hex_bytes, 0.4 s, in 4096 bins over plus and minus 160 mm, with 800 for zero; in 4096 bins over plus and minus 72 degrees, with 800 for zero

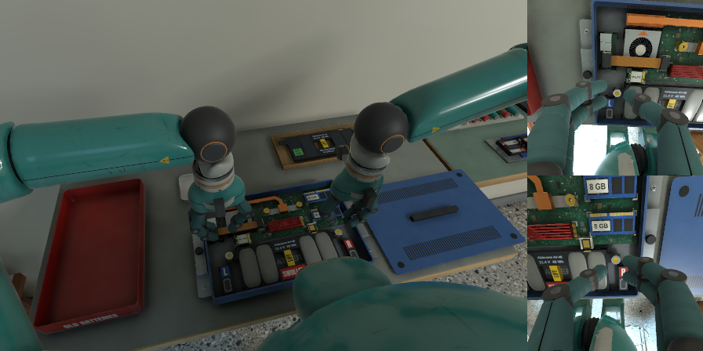R 167 513 333, -1 100 1, 97 1 25, 19, tips 0 -19 145, 12 17 147, -12 17 147. L -69 498 300, -1 100 1, 97 1 24, 20, tips 0 19 146, 12 -18 146, -12 -18 146. Base. Camera 592, 1 76 65, 100 -2 0

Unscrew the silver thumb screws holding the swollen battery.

7EC7E48B97F87F0803D868008008008008008008008008006CC82B9497FF7FD80ED58800800800800800800800800800800800800
